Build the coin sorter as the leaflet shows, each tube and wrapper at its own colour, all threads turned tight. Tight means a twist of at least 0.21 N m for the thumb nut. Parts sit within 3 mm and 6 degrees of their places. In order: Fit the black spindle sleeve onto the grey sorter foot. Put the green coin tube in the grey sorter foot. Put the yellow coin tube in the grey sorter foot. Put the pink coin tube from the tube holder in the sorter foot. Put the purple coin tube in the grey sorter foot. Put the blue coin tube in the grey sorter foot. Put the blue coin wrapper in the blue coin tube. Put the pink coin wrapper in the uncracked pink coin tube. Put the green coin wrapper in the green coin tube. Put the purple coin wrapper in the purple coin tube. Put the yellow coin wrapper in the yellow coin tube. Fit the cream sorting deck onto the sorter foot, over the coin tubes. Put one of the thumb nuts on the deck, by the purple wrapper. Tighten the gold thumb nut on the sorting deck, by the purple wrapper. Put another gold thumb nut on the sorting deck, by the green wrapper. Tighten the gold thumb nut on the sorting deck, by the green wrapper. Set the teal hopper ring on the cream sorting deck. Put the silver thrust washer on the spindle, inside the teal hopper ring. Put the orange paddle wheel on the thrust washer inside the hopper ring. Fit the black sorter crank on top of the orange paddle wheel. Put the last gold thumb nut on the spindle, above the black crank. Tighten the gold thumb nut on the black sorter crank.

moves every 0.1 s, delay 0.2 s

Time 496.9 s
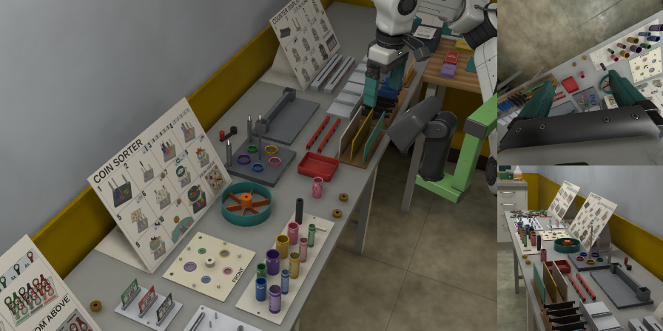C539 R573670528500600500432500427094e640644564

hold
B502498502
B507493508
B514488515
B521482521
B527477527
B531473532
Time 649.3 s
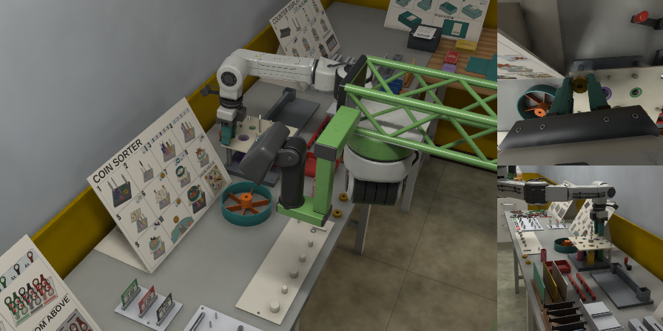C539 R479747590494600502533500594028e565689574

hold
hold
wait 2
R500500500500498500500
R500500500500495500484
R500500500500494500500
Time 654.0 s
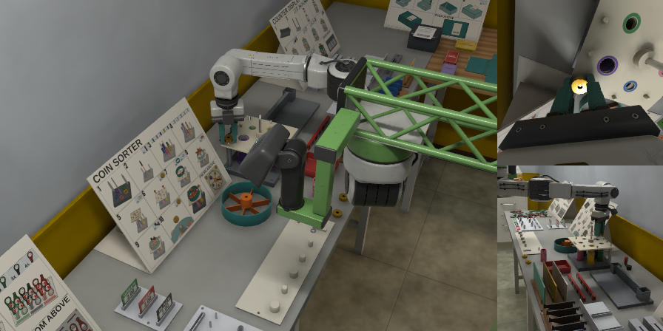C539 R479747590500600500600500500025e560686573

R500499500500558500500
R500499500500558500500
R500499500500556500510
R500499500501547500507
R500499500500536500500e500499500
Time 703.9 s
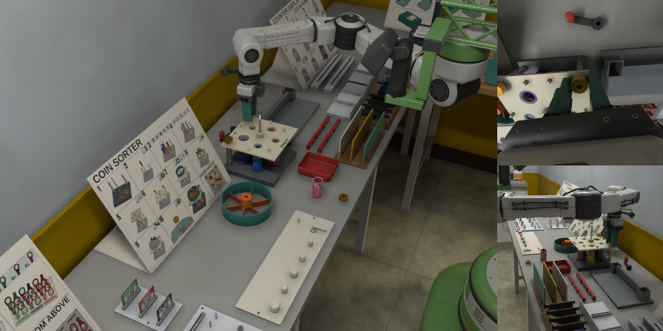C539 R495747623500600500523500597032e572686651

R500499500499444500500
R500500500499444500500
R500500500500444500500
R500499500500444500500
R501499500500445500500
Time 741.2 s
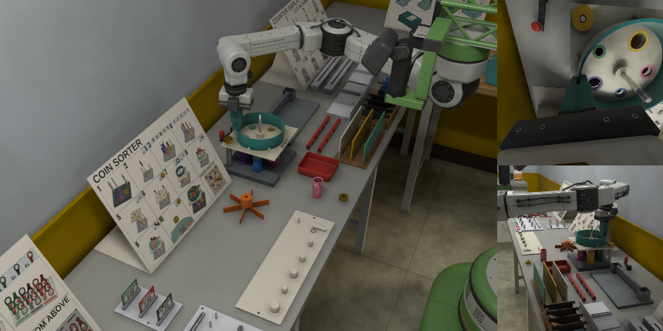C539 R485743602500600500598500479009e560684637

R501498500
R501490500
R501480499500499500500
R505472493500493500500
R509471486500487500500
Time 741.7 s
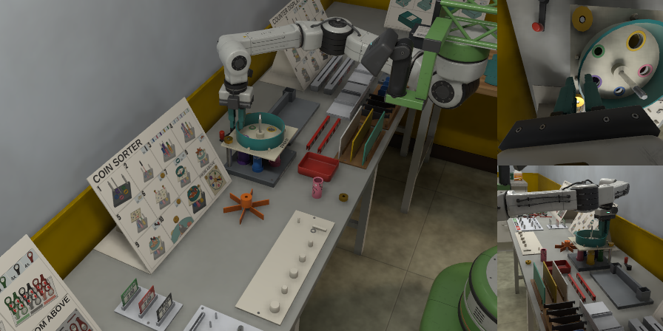C539 R485741602500600500598500479018e560684637

R512478482500483500500
R513488479500482500500
R514495479500481500500
R514499479500480500503
R514502479500480499500
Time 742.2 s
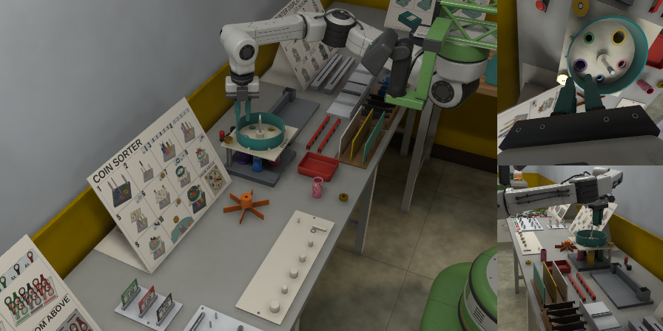C539 R491730594500600501600500506018e561677637

R514503478500481499500
R514504479500481500500
R514505479500481500500
R514506479499481500500
R514507479499481500500
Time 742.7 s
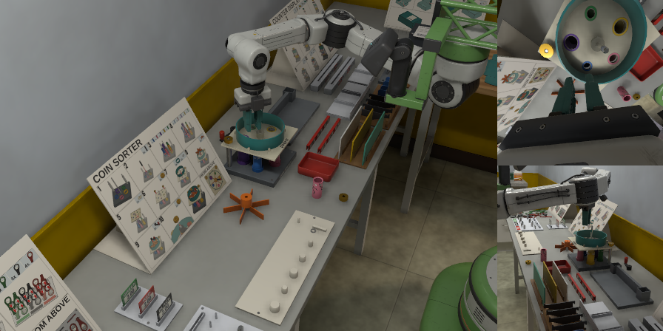C539 R497731584500600501592500538021e560677636

R514508479500481500500
R514508478500480500500
R514508479500480499500
R514507480500481499503
R514508479500481500500
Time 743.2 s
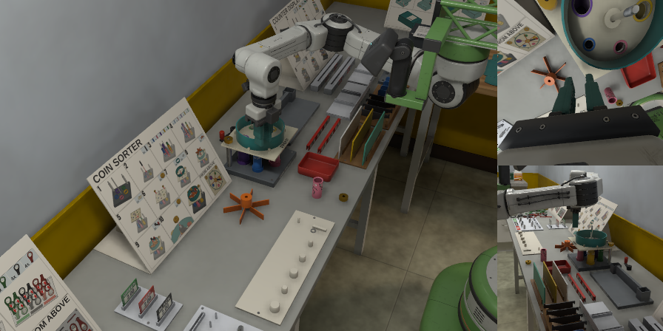C539 R506736571500600500570500571021e559679635

R514508479500481500500
R514508479500481500500
R514508479500481500500
R514508479500480500500
R514508479500480500500
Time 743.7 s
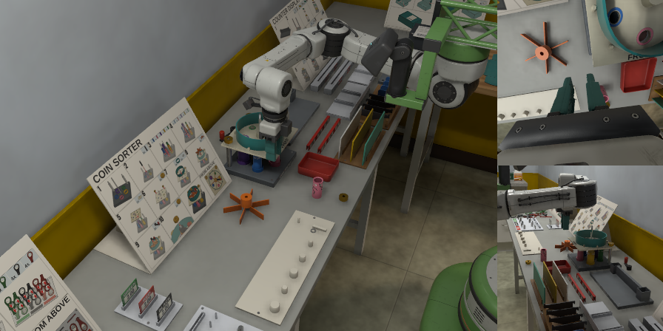C539 R513740560500600501540500592024e556682631

R514508479499481500500e494509491
R514507479499481500500e493508488
R514507480500481500500e493506487
R514508479500481500500e493506487
R514509479500481500500
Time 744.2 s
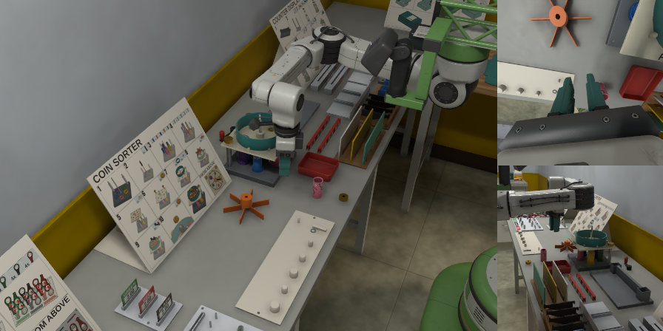C539 R520744548499600500505500600024e552685625

R514509479500481500503
R514510479500481499500
R514511479500480499500
R514511479500480500500
R514512479500481500500
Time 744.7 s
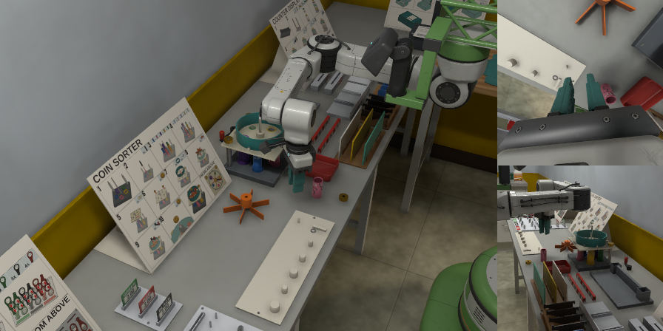C539 R528750537500600500469500595024e549688618

R514514479500481500500
R514517479499481500500
R514521480499481500500
R513525481500482500500
R509525486500487500500
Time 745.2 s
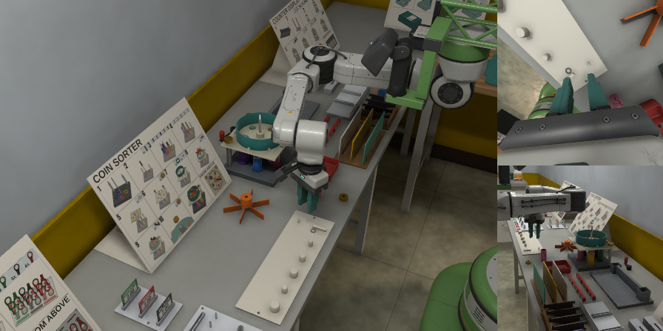C539 R535757527500600500440500580027e545693608

R505520493500494500500
R502512498500498500500
hold
hold
hold
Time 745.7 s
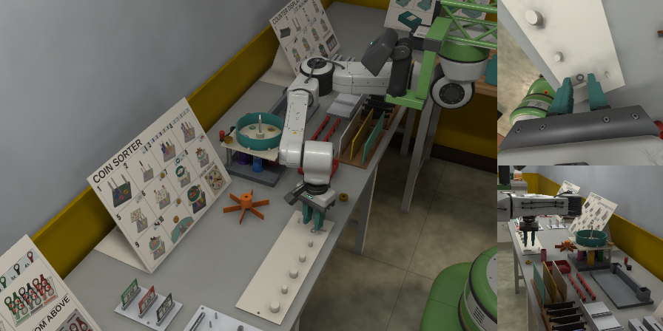C539 R539768521500600500425500566027e544699602

R500500500
R500502500
R500504500
R500505500
R500505500
R501505500
R501505500
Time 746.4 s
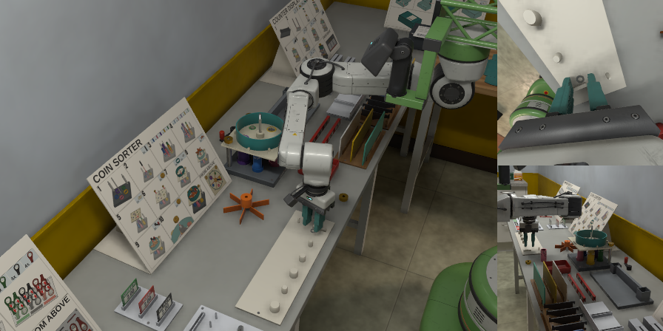C539 R539770521500600500425500567027e544700602

R500505499
R500504499
R500504500
R500505500
R500505500
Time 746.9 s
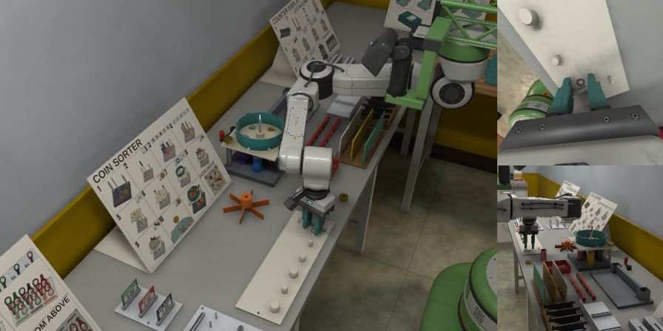C539 R539772520500600500425500567027e544701602

R500505500
R500504500
R500503500
R500500500500500500481
hold
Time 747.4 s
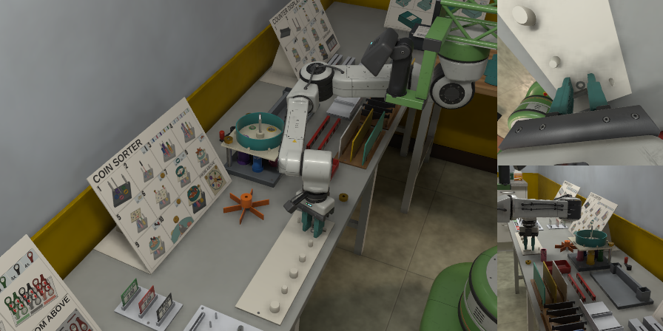C539 R539775520500600500425500567027e544702602

hold
hold
hold
hold
R501492500
R500482502
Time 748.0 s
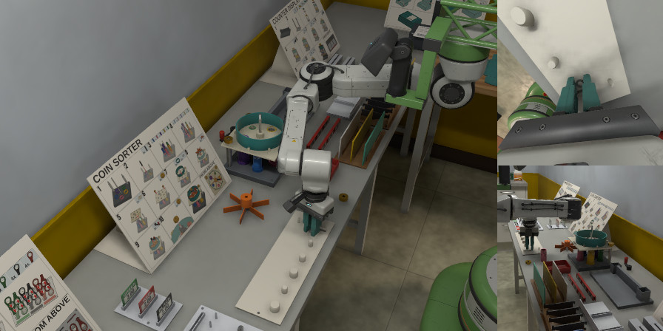C539 R538775521500600500425500567014e544702602

R496472510
R491467520
R487466528
R486469532
R484473536
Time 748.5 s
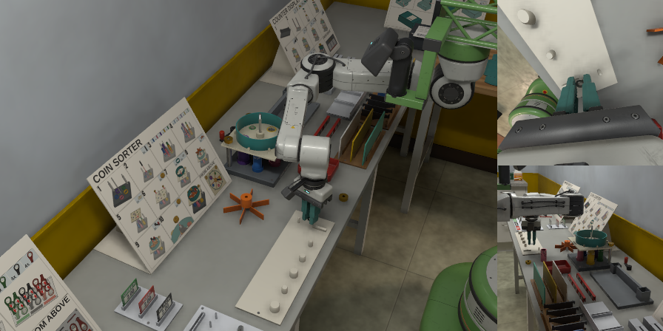C539 R536764525500600500425500567014e545696607

R483474539
R482475541
R482475541
R482477542
R481477543
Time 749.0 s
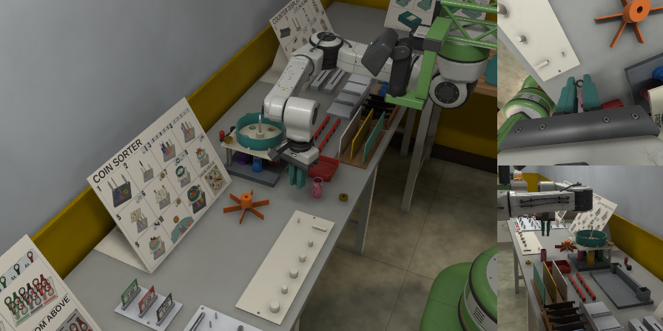C539 R528749545500600500425500567014e551687624

R481477542
R481476542
R481477542
R481478542
R481479542
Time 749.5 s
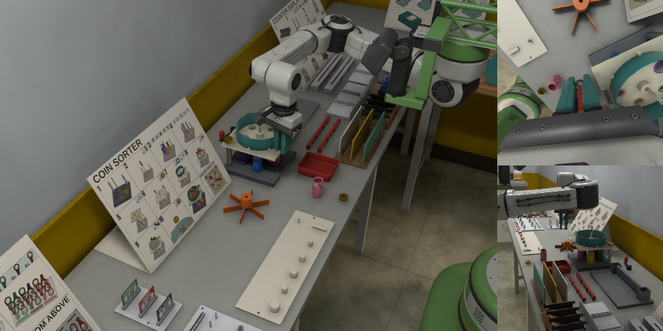C539 R518737568500600500425500567014e561681638

R482480542
R482483541
R483487538
R488496529
R492504517
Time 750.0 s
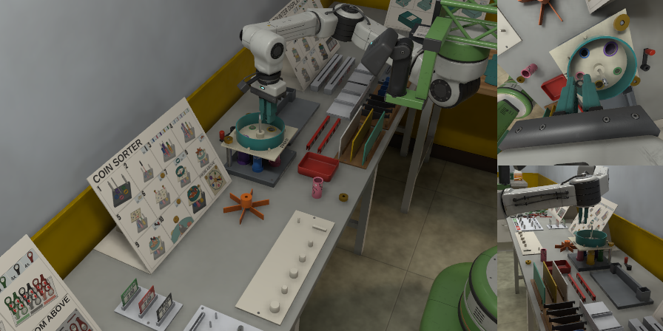C539 R508726590500600500425501567014e568676645

R496505508
hold
hold
hold
R499503498
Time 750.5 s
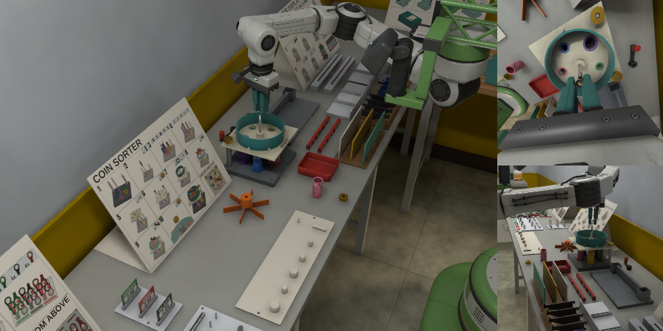C539 R504726599500600500425500567014e570676647

R497506497
hold
hold
hold
R500501500
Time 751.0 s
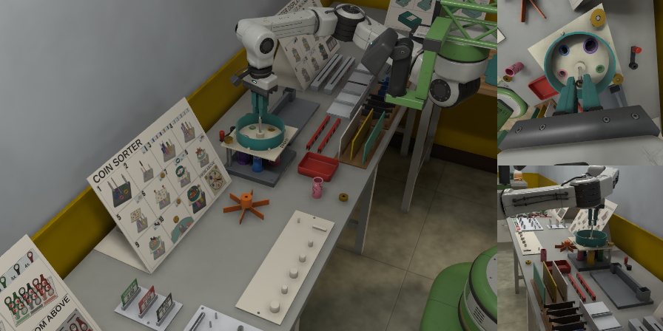C539 R503727598500600500425500567014e569677647

R500503500
R500504500
R500505499
R501505499
R501505500
R500505500
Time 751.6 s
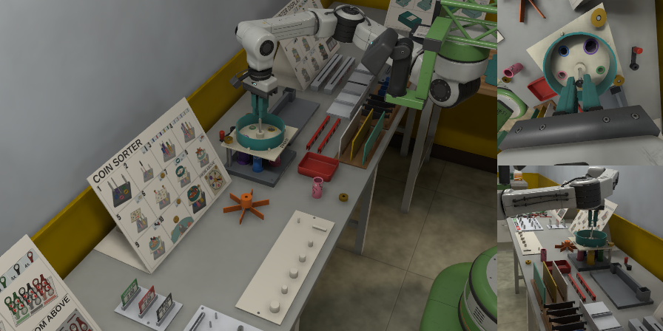C539 R503729598500600500425500567014e569678647

R500505500
R500505500
R500505500e500506501
R500505500e500506501
R500504500e500505501
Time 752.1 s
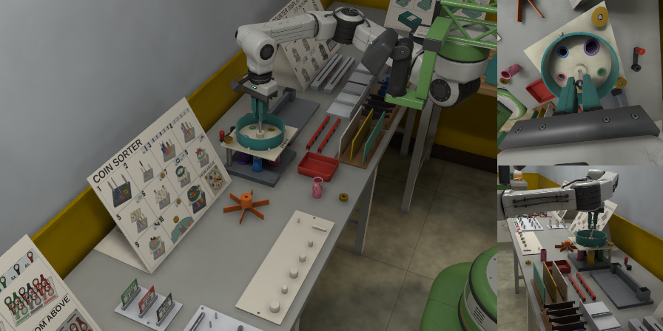C539 R503732598500600500425500567014e569680647

R501503500
hold
hold
hold
R500507500
R500514500
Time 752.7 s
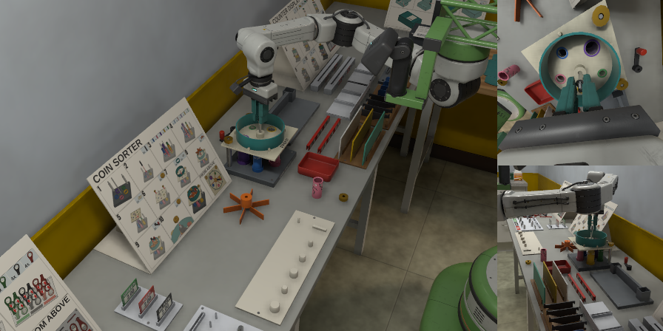C539 R503734598500600500425500567014e569682647

R500519500
R500520500
R500518500
R501512500
R501505500
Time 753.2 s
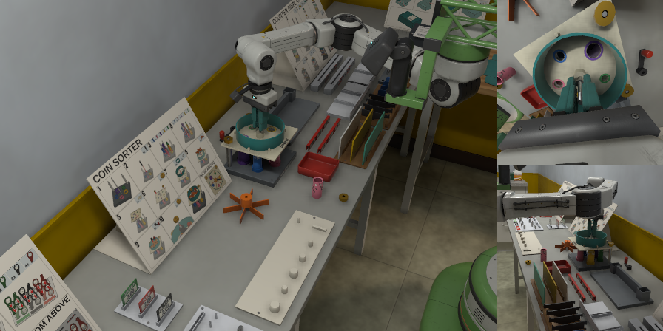C539 R503742598500600500425500567014e569686648

hold
hold
R500501500500500500512
hold
hold
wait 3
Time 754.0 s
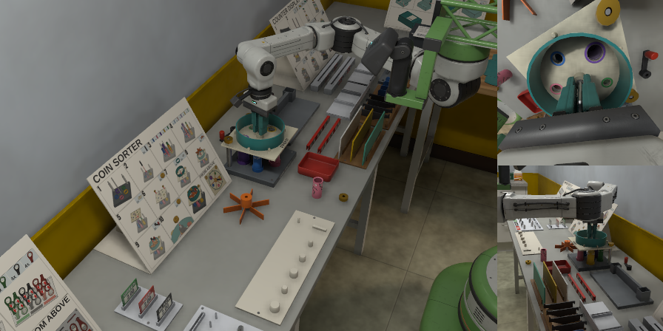C539 R503745598500600500425500567014e569687648

hold
hold
R501496499
R501487499
R500474499
R500462498
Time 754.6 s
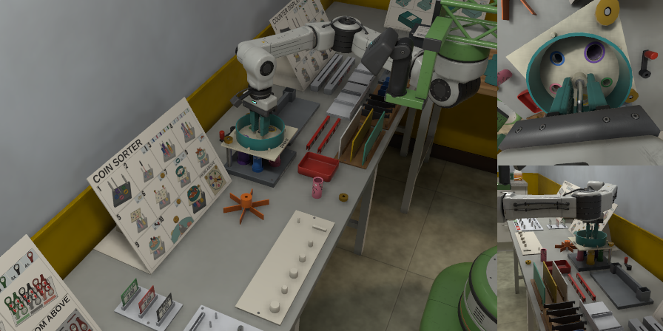C539 R503744598500600500425500567026e569687648

R498462488500500500503
R495471472
R493486458500500500507
R491499452
R491509450500500500511
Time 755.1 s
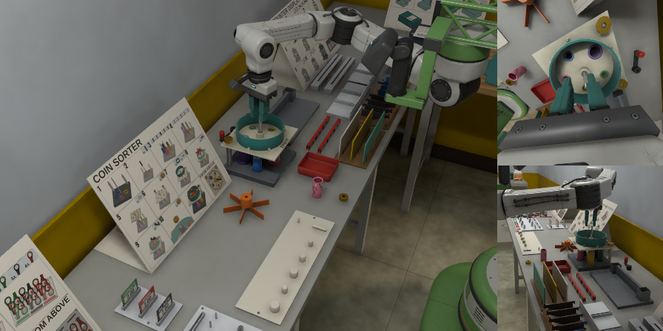C539 R502728592500600500425500567026e566678644

R491513449
R491517451500500500504
R491521453
R493526457
R494530462
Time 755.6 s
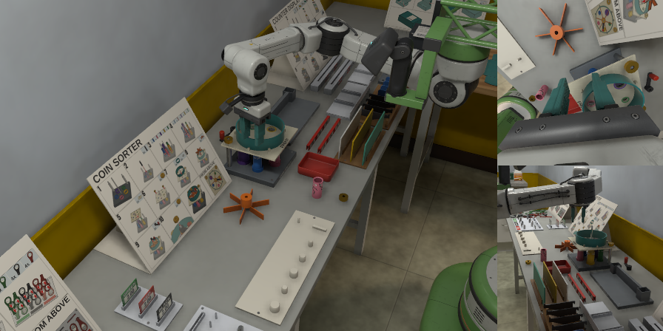C539 R497732566500600500425500567041e553680626

R495535469500500500504
R496539477
R497536486
R499528493
R500517497
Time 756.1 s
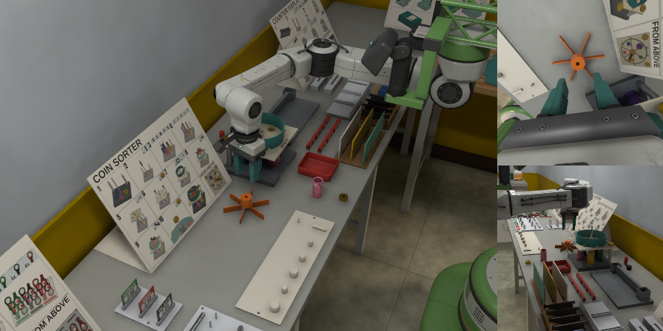C539 R493750547501600500425501567045e546689610

R500507500
hold
hold
hold
R499505500
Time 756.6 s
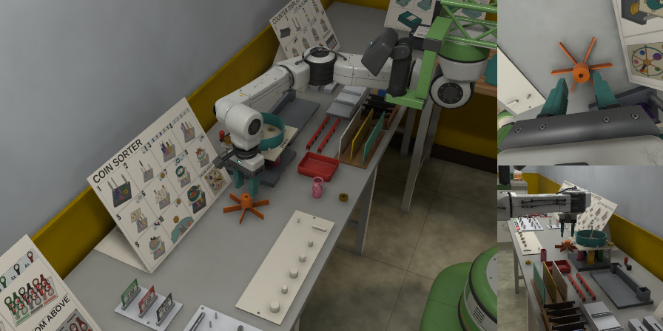C539 R493758546501600500425500567045e545694609

R499512500
R500519500
R500521500500500501500
R500519500
R500514500
R500507500
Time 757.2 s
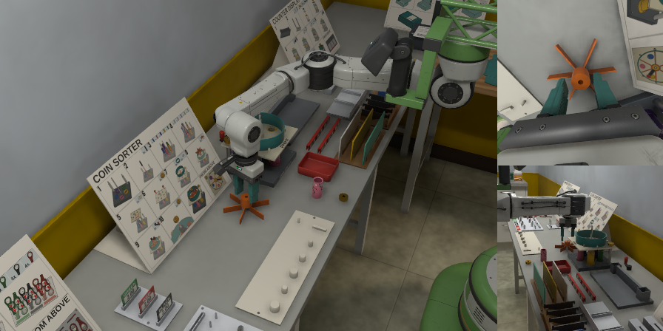C539 R493766546500600500425500567045e545697608

hold
hold
R500500500500500500479
hold
hold
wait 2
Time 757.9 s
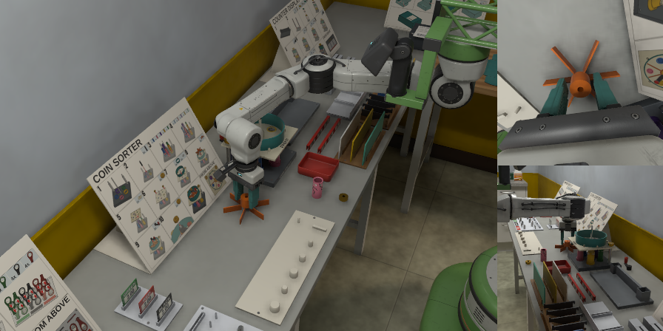C539 R493770546500600500425500567045e545700608

hold
hold
hold
hold
R500500500500500500490
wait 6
R500491500
R500480500
R501465501
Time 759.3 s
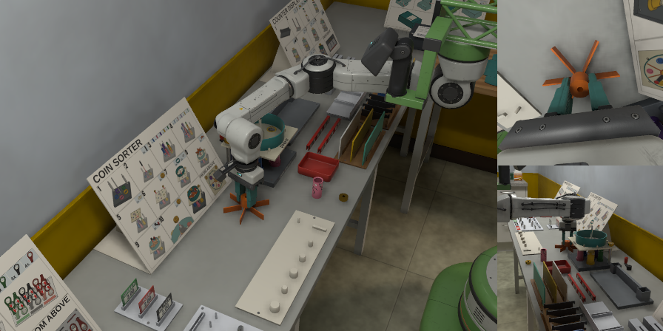C539 R493770546500600500425500567031e545700608

R501456503
R502452507500501500500
R503452510
R505453515500502500500e505479512
R506455520500503499500
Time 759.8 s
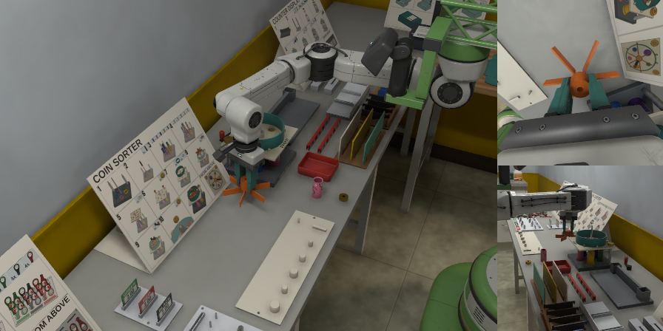C539 R493751547500600500426500567031e546689611

R508459526500503499500
R509462532500504500500
R511469539500505500500
R512474544500505500500
R514480548500505499500
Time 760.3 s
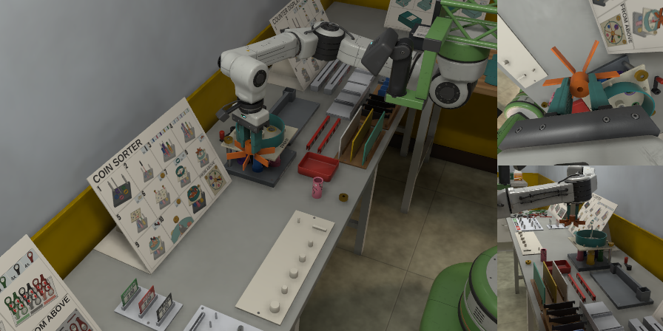C539 R497728559500600500429500571031e551678621

R515484550500506499500
R514490550501506499500
R513494545500505500500
R509502533500504500500
R506508520
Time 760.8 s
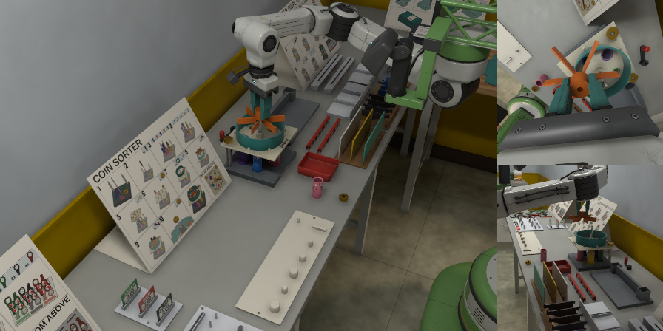C539 R504718585500600500437500578031e564672640

R502507508
R501502502500501500500
hold
hold
R495502505
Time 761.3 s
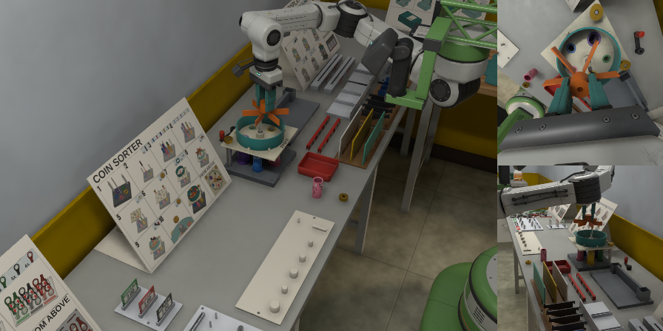C539 R507720595500600500440500580031e570674646

R490505510501499500500
R490509510
R493511506501500500500
R497508503
R499503501
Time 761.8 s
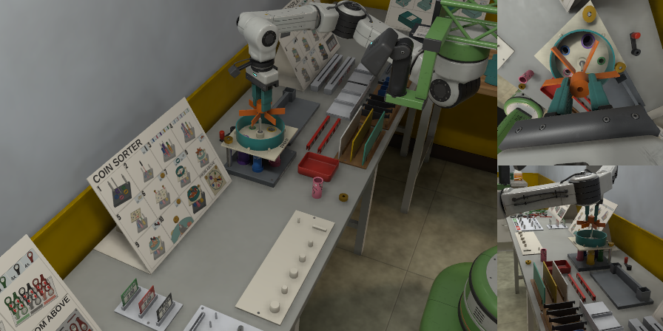C539 R504722598500600500440500580031e569675646

hold
hold
R501500499
R501502499
R500504500
R500505500
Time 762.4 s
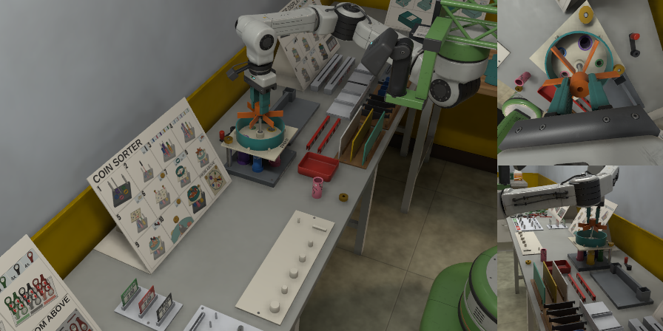C539 R503725599500600501440499580030e569676646

R500505500
R500505500
R500504500
R500504500
R500505500
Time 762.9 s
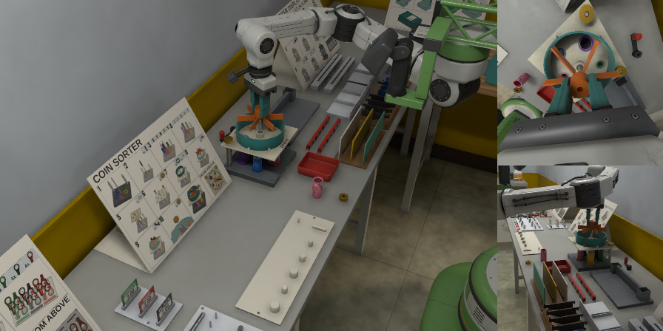C539 R503728599500600501440499580030e569677646

R501505500
R501505500
R500505500
R500503500
hold
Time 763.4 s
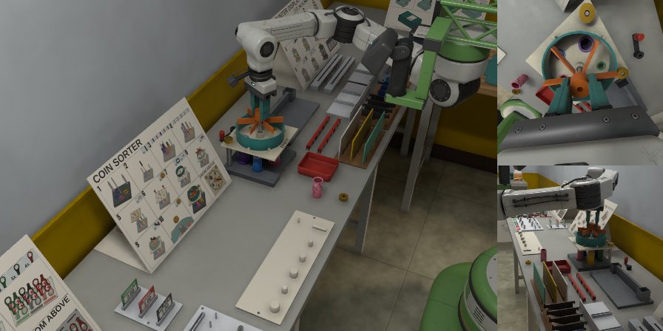C539 R503730599500600501440499580030e569679647

hold
R500507500
R500514500
R500518500
R500518500
